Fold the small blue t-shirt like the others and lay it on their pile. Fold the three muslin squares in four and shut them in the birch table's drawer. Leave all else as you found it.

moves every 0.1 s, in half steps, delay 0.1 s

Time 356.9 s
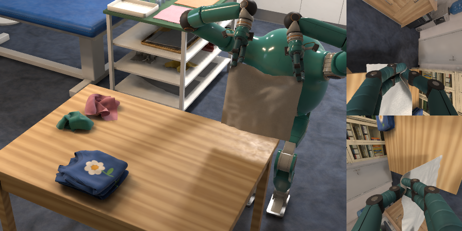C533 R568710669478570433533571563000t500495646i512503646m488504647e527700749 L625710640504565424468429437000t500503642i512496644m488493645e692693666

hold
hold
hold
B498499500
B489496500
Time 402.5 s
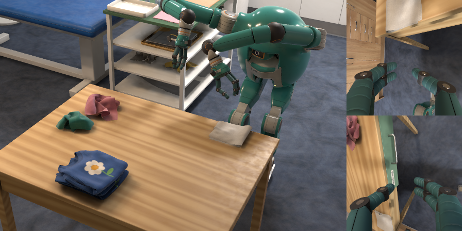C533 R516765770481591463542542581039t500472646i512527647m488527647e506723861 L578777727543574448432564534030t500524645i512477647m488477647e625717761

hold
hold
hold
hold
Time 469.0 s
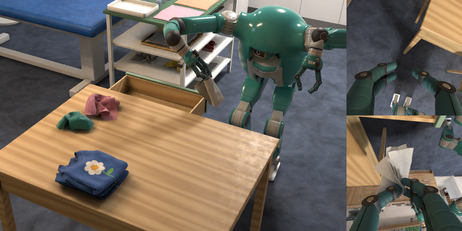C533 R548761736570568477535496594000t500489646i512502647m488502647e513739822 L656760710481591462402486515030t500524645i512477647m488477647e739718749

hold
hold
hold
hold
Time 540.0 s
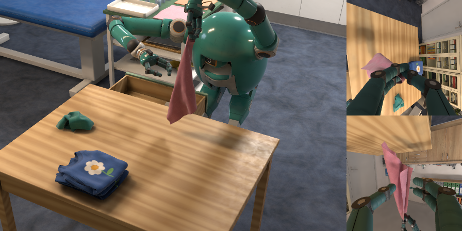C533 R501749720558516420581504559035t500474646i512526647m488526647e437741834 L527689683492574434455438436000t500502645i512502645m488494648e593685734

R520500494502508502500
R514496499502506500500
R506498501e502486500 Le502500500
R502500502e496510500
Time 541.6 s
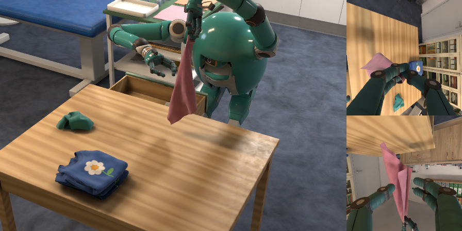C533 R504749719554517418583503555036t500473645i512526646m488526647e437757831 L527689683492574434455438436000t500502645i512502645m488493648e593685733

Re511572483
R500500500e516574477
R508500497500502500500t500501500i500499500m500498500e520568470
R529502489502514500500t500505499i500496499m500495499e520548454
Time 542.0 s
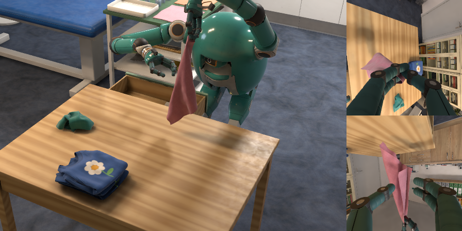C533 R504749719554517417584503555036t500473645i512526646m488526647e440772826 L527689683492574434455438436000t500502645i512502645m488493648e593686733

R548502480504526500500t500501500i500499500m500499500
R556500475504532500500t500505499i500496499m500496499
R558498475506532499500t500499500i500501500m500500501
R558500475506532499500t500504499i500497500m500496499
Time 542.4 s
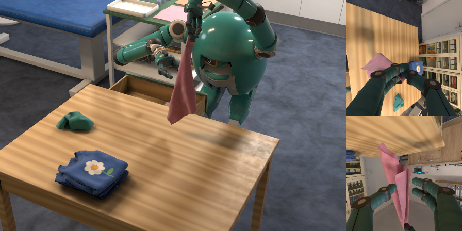C533 R514750714535520409593501536029t500477645i512523646m488522646e447780808 L527689683492574434455438436000t500502645i512502645m488493648e593686733

R558500475504532500500t500499501i500501501m500501500e561510388
R560502473504532502500t500504500i500497500m500496499e569500388
R558502475504530502500t500498500i500501500m500501500e575494395
R546502480504524500500t500504499i500496499m500496499e567492418
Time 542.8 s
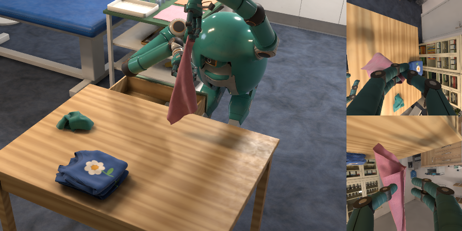C533 R526750708513523403599500514026t500478645i512522646m488520646e462781785 L527689683492574434455438436000t500502645i512502645m488493648e593686733

R531502485502518500500t500500501i500500501m500501500
R513502493t500505499i500496499m500497499
R504500498t500499501i500500501m500501501
hold
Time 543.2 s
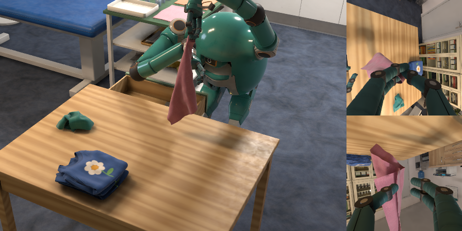C533 R530750706505523403600500505022t500481645i512520646m488519646e469780778 L527689683492574434455438436000t500502645i512502645m488493648e593686733

Rm500502501
hold
Rt500499500
hold
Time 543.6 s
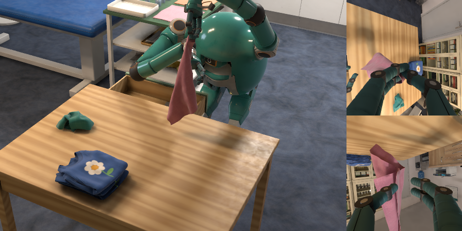C533 R530750706506523403600500506025t500478646i512521647m488521647e469780778 L527689683492574434455438436000t500502645i512502645m488493648e593686733

hold
hold
hold
hold
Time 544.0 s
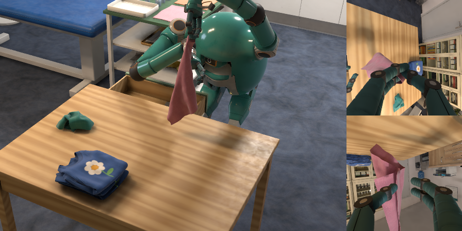C533 R530750706506523403600500506026t500478646i512521647m488521647e468780778 L527689683492574434455438436000t500502645i512502645m488493648e593686733

hold
hold
hold
hold
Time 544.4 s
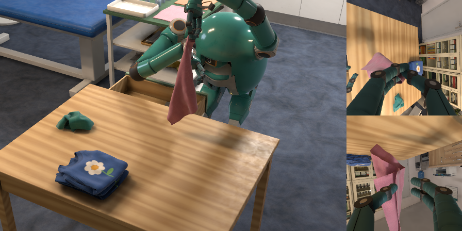C533 R530750706506523403600500506026t500478646i512521647m488521647e468780778 L527689683492574434455438436000t500502645i512502645m488493648e593686733

hold
hold
hold
hold
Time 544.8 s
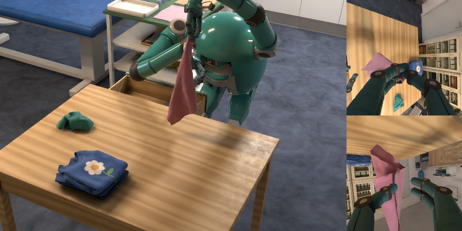C533 R530750706506523403600500506026t500478646i512521647m488521647e468780778 L527689683492574434455438436000t500502644i512502645m488493648e593686733

hold
hold
hold
hold
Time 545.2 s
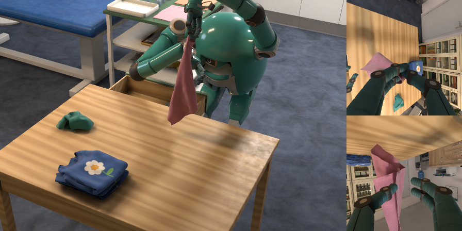C533 R530750706506523403600500506026t500478646i512521647m488521647e468780778 L527689683492574434455438436000t500502644i512502645m488493648e593686733

hold
hold
hold
hold
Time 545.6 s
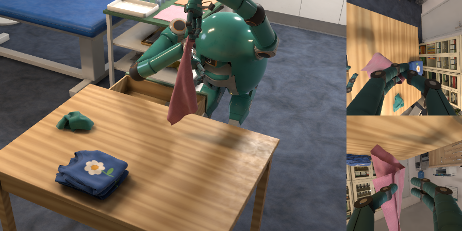C533 R530750706506523403600500506026t500478646i512521647m488521647e468780778 L527689683492574434455438436000t500502644i512502645m488493648e593686733

hold
hold
hold
hold
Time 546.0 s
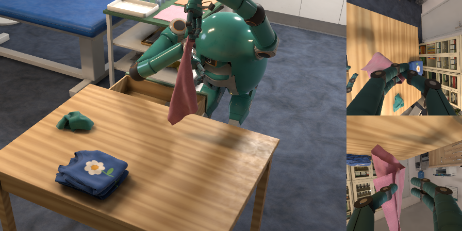C533 R530750706506523403600500506026t500478646i512521647m488521647e468780778 L527689683492574434455438436000t500502644i512502645m488493648e593686733

hold
hold
hold
hold
